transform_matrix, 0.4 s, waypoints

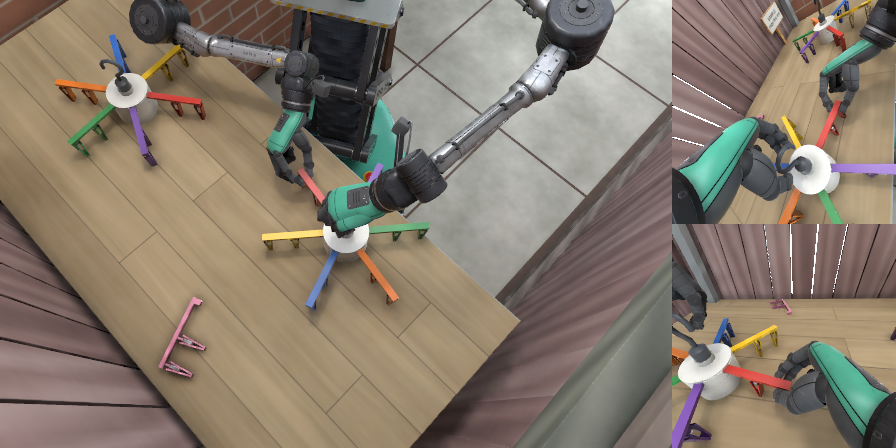R 424 41 64, 39 50 -77, 79 -62 0, 10, tips 14 33 125, 24 60 126, 6 57 125, -10 41 65, -21 39 58. L 524 163 153, 0 0 -100, -29 96 0, 32, tips 8 -24 123, 25 -72 125, 6 -69 126, -10 -40 66, -21 -39 60. Base. Camera 856 235 1023, -34 -10 -94, -27 96 0
right matrix: 0.474 0.787 0.394 0.424 0.604 -0.617 0.504 0.041 0.640 -0.001 -0.768 0.064; gripper: 0.010; thumb: 0.014 0.033 0.125; index: 0.024 0.060 0.126; middle: 0.006 0.057 0.125; ring: -0.010 0.041 0.065; little: -0.021 0.039 0.058
left matrix: -0.956 -0.294 0.003 0.524 -0.294 0.956 0.003 0.163 -0.004 0.002 -1.000 0.153; gripper: 0.032; thumb: 0.008 -0.024 0.123; index: 0.025 -0.072 0.125; middle: 0.006 -0.069 0.126; ring: -0.010 -0.040 0.066; little: -0.021 -0.039 0.060
base: 0.000 0.000 0.000

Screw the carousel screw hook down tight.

right matrix: 0.475 0.787 0.393 0.424 0.604 -0.616 0.505 0.041 0.640 -0.002 -0.768 0.064; gripper: 0.007; thumb: 0.016 0.036 0.124; index: 0.024 0.059 0.126
left matrix: -0.846 -0.533 0.000 0.524 -0.533 0.846 0.004 0.165 -0.002 0.004 -1.000 0.182; gripper: 0.030; thumb: 0.015 -0.024 0.124; index: 0.024 -0.071 0.125; middle: 0.006 -0.070 0.126; little: -0.021 -0.040 0.059
